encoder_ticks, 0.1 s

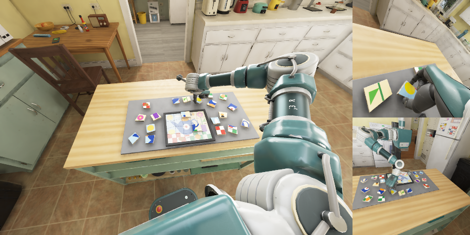R joints 96 51 -122 94 -126 77 -63, 577 -336 35, -1 -1 -100, 47 -88 1, 21, tips 15 22 125, 15 72 125, 6 44 69, -10 40 62, -21 40 56. Torso joints 655. Base. Camera 123 -29 576, 55 -19 -81, -33 -94 0
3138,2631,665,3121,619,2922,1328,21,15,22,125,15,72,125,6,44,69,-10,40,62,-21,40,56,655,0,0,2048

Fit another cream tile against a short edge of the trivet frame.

3152,2618,682,3134,657,2990,1378,6,15,31,123,16,64,124,6,44,66,-10,41,59,-20,40,54,655,0,0,2048
